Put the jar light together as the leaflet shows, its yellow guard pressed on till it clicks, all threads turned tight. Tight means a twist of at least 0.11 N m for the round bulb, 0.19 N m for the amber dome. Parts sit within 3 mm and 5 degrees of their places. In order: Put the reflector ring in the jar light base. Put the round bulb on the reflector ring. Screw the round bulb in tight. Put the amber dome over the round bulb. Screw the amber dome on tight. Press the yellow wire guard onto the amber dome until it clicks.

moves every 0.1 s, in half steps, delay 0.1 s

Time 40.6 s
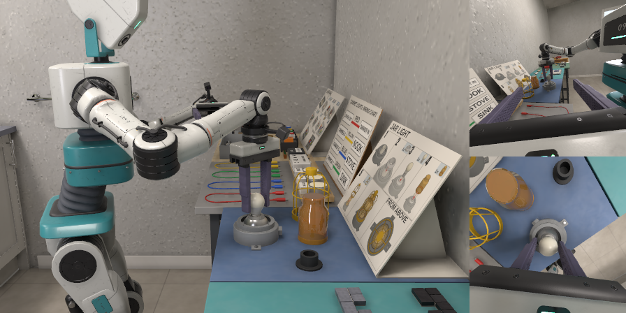C514 R512602514500600500431500427054e461552461 L485561633521507402402499479128e402584690

R500500500501396498500
R500500500501396498500
R500500500500396500500
R500500500500396500500
R500500500500398500500
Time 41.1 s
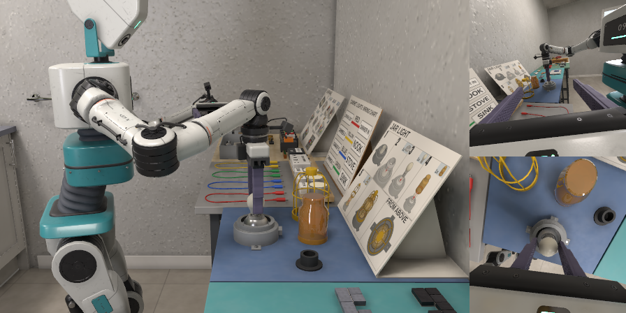C514 R512602514500600500523500403054e461551461 L485561633521507402402499479128e402584690

R500500500500398500500
R500500500500396500500
R500500500500396500500
R500500500500396500500
R500500500500396500500
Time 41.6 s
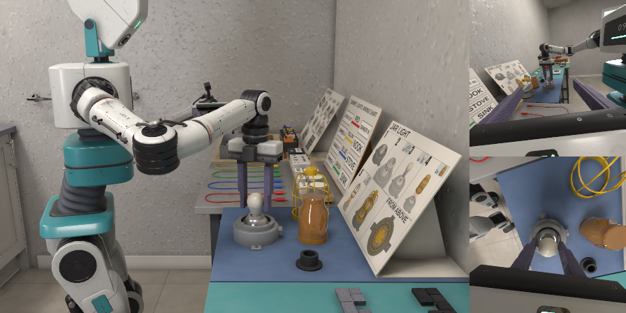C514 R512602514500600500594500466054e461550461 L485561633521507402402499479128e402584690

R500500500500396500500
R500500500500398500500
R500500500500398500500
R500500500500396500500
R500500500500396500500
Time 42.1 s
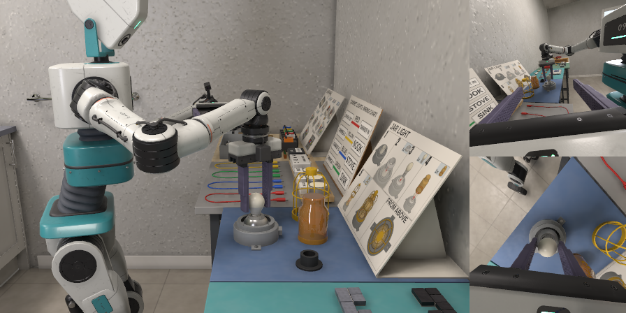C514 R512602514500600500580500560054e462549461 L485561633521507402402499479128e402584690

R500500500500396500500
R500500500500396500500
R500500500500396500500
R500500500500398500500
R500500500500422500500
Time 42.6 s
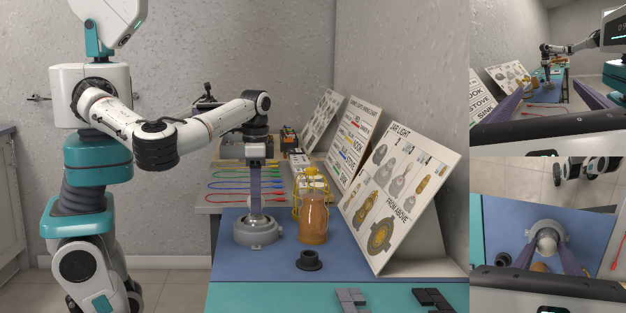C514 R512602514500600500493500600054e461548460 L485561633521507402402499479128e402584690

R500500500500462500500
hold
hold
R500500500500500500485
hold
hold
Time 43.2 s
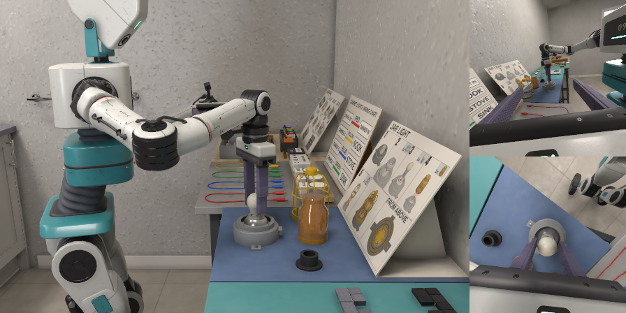C514 R512602514500600500458500591054e461548460 L485561633521507402402499479128e402584690

hold
R499500502500508500500
R499500502500544500500
R499500502500582500500
R499500502500598500500
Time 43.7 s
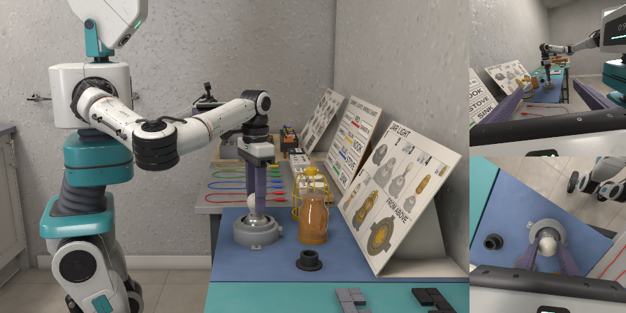C514 R512602514500600500472501596043e461548460 L485561633521507402402499479128e402584690

R499500502500602500500
R499500502502604501500
R499500502502604501500
R498500503500602500500
R498500503500600500500
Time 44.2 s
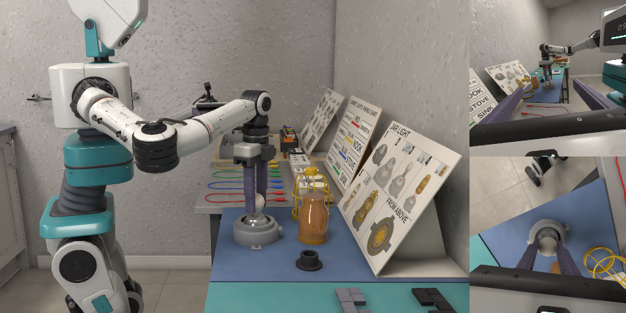C514 R512602514500600500563500578043e461549460 L485561633521507402402499479128e402584690

R499500504502602501500e500498500
R499500504502602501500
R499500504500602500500
R499500504500602500500
R500500503502602501500
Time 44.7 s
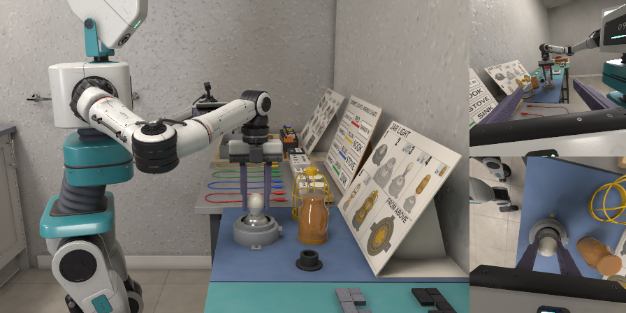C514 R512602514500600500600500492043e461549460 L485561633521507402402499479128e401584690

R500500503502602501500
R500500503500602500500
R500500503500602500500
R500500503501602498500
R500500503501602498500
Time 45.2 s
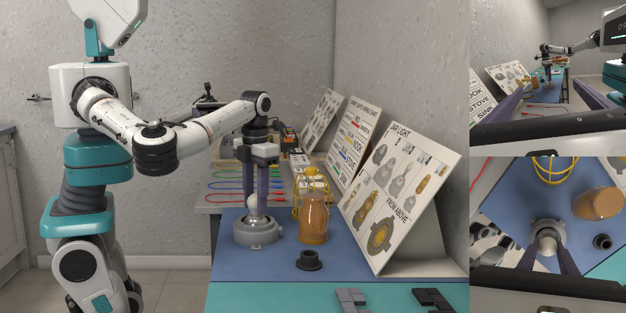C514 R512602514500600500549500413043e461550461 L485561633521507402402499479128e401584690

R500500503500602500500
R500500503500602500500
R502500501500602500500
R502500501500600500500
R502500501500602500500
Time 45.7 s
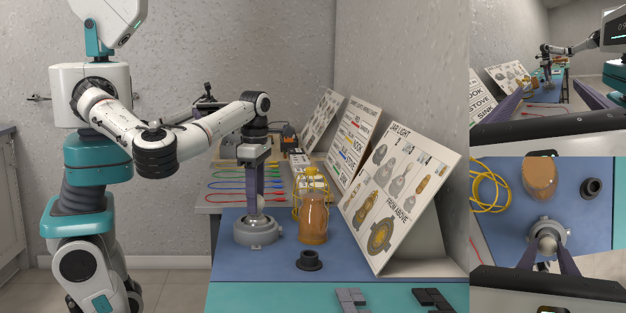C514 R512602514500600500455500410043e461552461 L485561633521507402402499479128e402584690

R502500501500602500500
R502500501500602500500
R502500501500600500500
R500500500500590500500
R500500500500578500500
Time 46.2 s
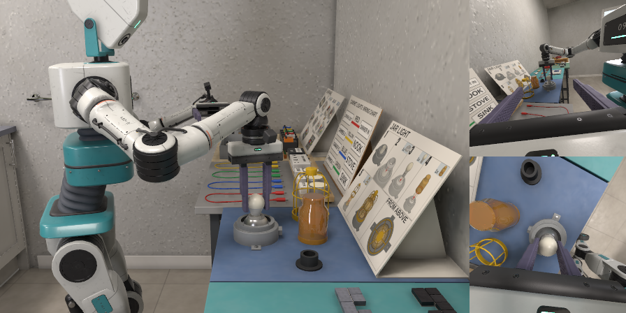C514 R512602514500600500401500486043e461554462 L485561633521507402402499479128e401584690

R500500500500566500500
R500500500500554500500
R498500499500534500500
hold
R498500499
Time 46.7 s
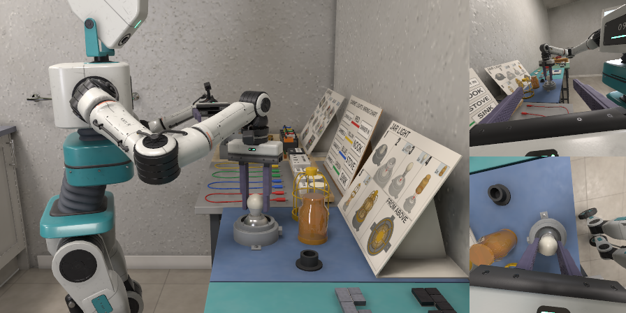C514 R512602515501600500407501537044e461555462 L485561633521507402402499479128e401584690

hold
R498500499499504502537
hold
hold
hold
hold
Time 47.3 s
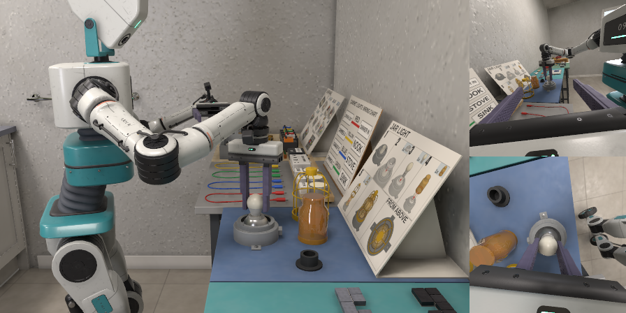C514 R512602514500600499408501538043e461555463 L485561633521507402402499479128e401584690

hold
R500500500500492500500
R500500500500454500500
R500500500501414498500
R500500500501394498500
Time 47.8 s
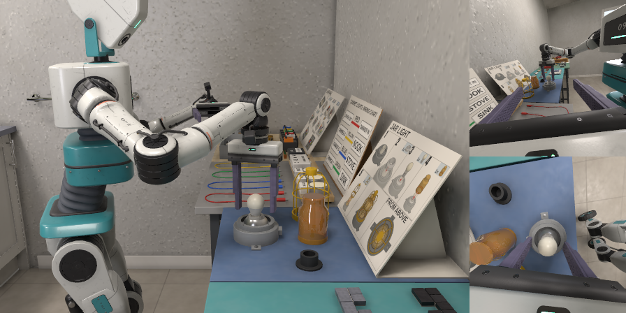C514 R512602514500600499403500525080e461554462 L485561633521507402402499479128e401584690

R500500500500390500500
R502500501500392500500
R500500500500392500500
R500500500500390500500
R500498500500390500500
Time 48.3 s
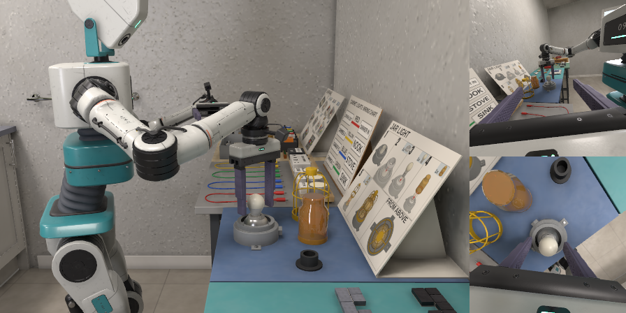C514 R512602514500600500429500430080e461552461 L485561633521507402402499479128e401584690

R500500500500392500500
R500498500500400500500
R500482500500438500500
R500462500500478500500
R500448500500492500500e507478498
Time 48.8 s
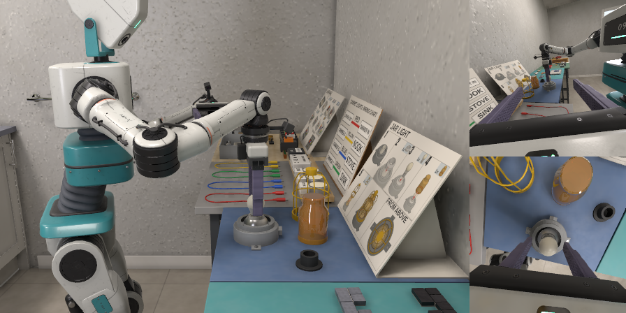C514 R512601514500600500510500400080e462551461 L485561633521507402402499479128e401584690

R503442500500490500500e512468501
R511452498500482500500e514470505
R524470498500474500500e516476509
R551484495500468500500e523480517
R576490491500468500500e533484529
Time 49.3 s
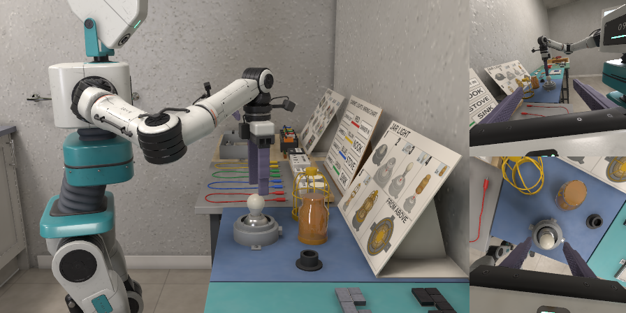C514 R514588514500600500525500403080e465544462 L485561633521507402402499479128e401584690

R590494489500470500500e539486538
R594500490501470498500e543494549
R592506490500468497500e543498554
R583510489500470497500e539492551
R563512492500474497500
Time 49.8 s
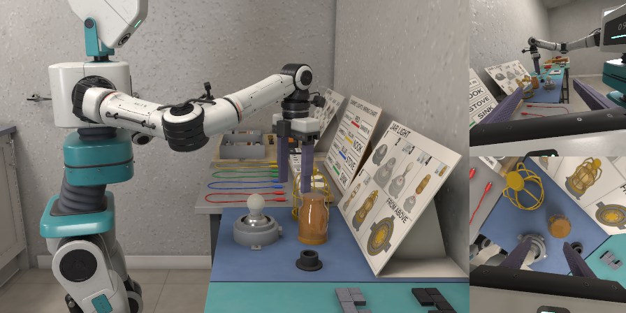C514 R538587511499600501553501415080e476541474 L485561633521507402402499479128e401584690

R541512495500480497500
R518508496500488497500
hold
hold
hold
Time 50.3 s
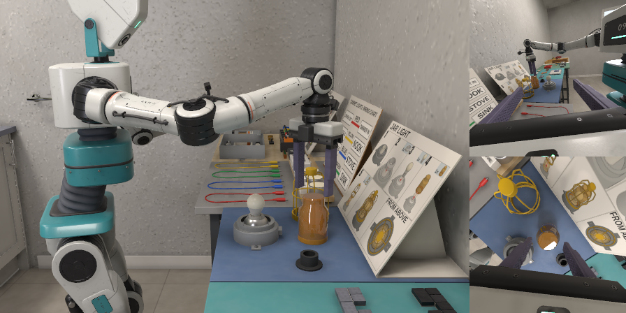C514 R547589510500600501566501425080e480540480 L485561633521507402402499479128e402584690

R502516501
R502532501498498499500
R502534501497498500500
R502526501
R499516502
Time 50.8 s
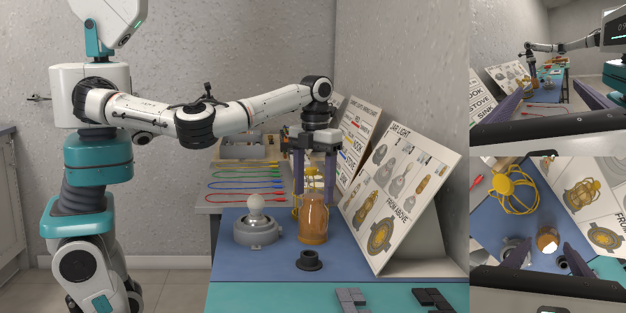C514 R548594510500600500566500425080e480542480 L485561633521507402402499479128e402584690

hold
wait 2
R500498500500500500472
hold
R501500498
hold
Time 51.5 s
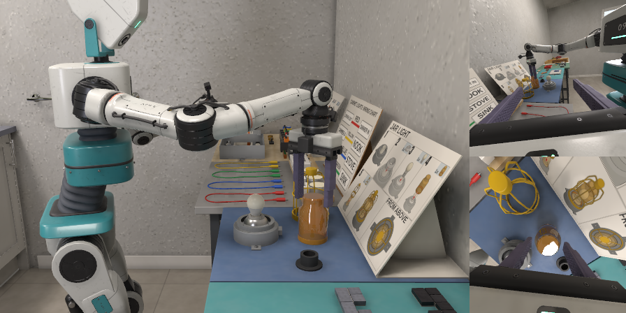C514 R547596510500600500566500425080e480542480 L485561633521507402402499479128e402584690

hold
hold
R499490502500496500500
R499470502500492500496
R497444500500484500500
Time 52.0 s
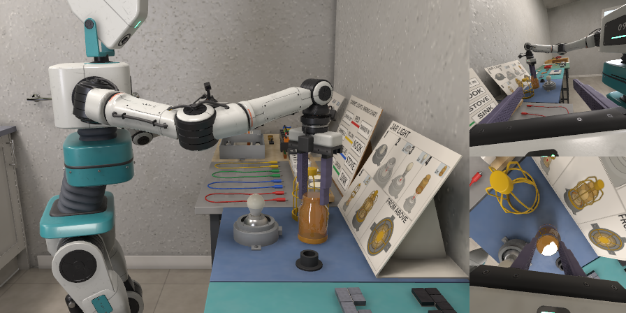C514 R548595510500600500568500427055e480542480 L485561633521507402402499479128e402584690

R490426500500472500500
R480420503500464500500
R470422503502462501500e493456482
R458430504502462501500e485452474 Le500500500
R446438505500462500500e478456466
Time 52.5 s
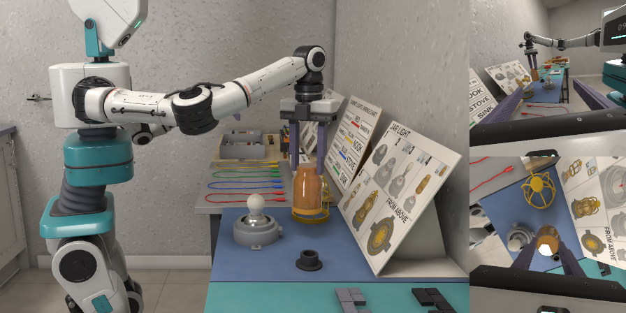C514 R542575511501600500586500450055e480533478 L485561633521507402402499479128e402584690

R435450507499462502500e472460464 Le500500500
R425460507500462503500e464462458
R417472508500464503500e461466459
R411482509500464503500e456480455
R421496509500466503500e466498465
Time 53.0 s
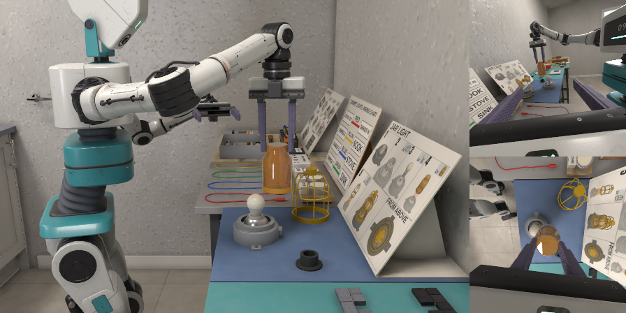C514 R523563513501600500599499484055e470523468 L485561633521507402402499479128e402584690

R445506507500470503500e476508475
R469510505500480503500e488504489
hold
hold
hold
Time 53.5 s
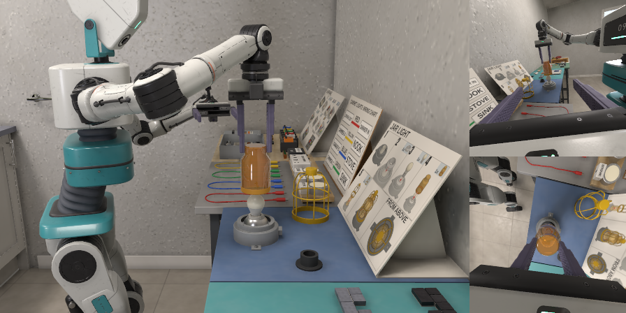C514 R512564514500600500600500503055e465523462 L485561633521507402402499479128e402584690

hold
R500514500
R499528502501500498500
R500542500
R500552500
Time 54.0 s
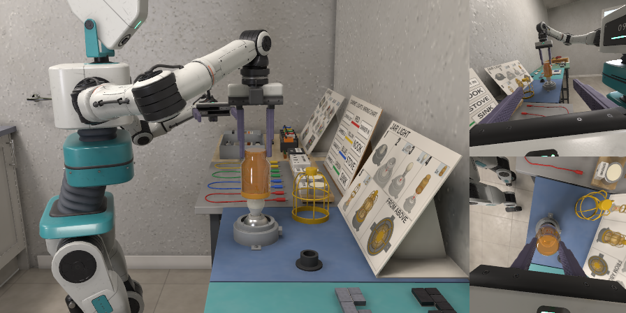C514 R512568514500600500600500503055e464524461 L485561633521507402402499479128e402584690

R500556500
R500554500
R500544500
R500530500
R500518500
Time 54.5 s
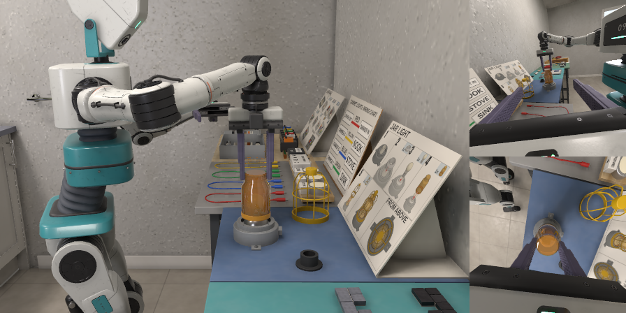C514 R512582514500600500600500503055e462528459 L485561633521507402402499479128e402584690

R500514500
R500510500
R500508500
hold
hold
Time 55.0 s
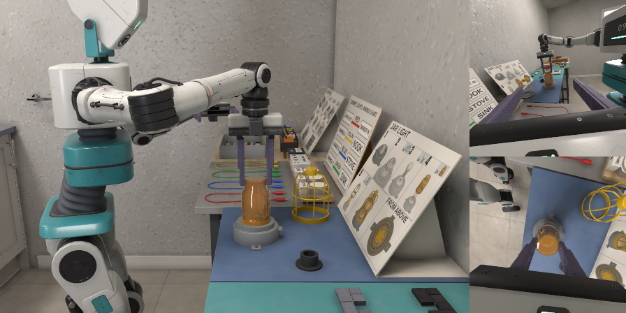C514 R512585514500600500600500503055e462529459 L485561633521507402402499479128e402584690

hold
R502504501500544500500
R502504501500588500500
R502504501500602500500
R502504501500602500500e498496499
R502504501500604500500
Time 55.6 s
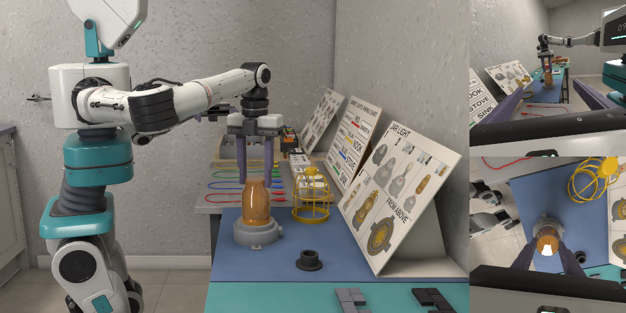C514 R512585514500600500588500453055e462530459 L485561633521507402402499479128e402584690

R502504501500604500500
R502504501500604500500
R502504501500604500500
R502504501500604500500e498496499
R502504501500604500500
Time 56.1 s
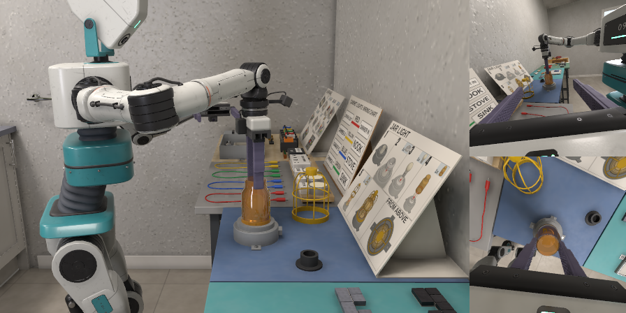C514 R512586514501600500510500400055e462529459 L485561633521507402402499479128e402584690

R502504501500604500500
R503504500500604500500
R503504500500604500500
R503504500500604500500e498498499
R503504500500604500500
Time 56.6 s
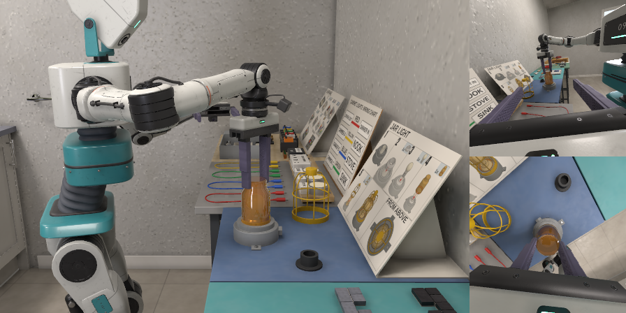C514 R512586514500600499423500437055e462529459 L485561633521507402402499479128e401584690

R503504500500604500500
R503504500500604500500
R502504501500598500500e498496499
R502504501500562500500
hold
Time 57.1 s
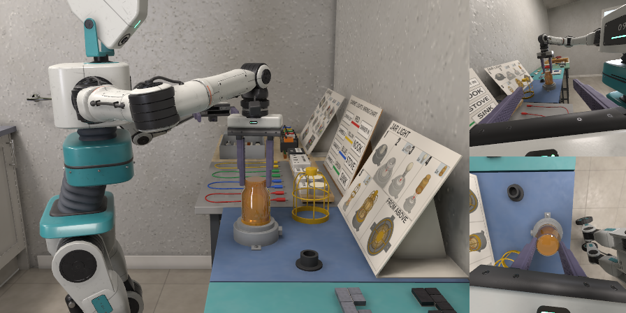C514 R512586514500600499404500528055e462528459 L485561633521507402402499479128e402584690

hold
hold
R500500500
hold
hold
hold
R502500501500500500511
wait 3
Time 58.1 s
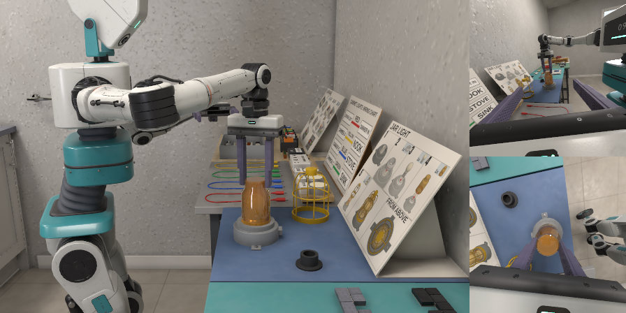C514 R512586514500600499407500536055e462528459 L485561633521507402402499479128e402584690

hold
hold
R498502499500484500500
R500504500500446500500
R501502498500412500500
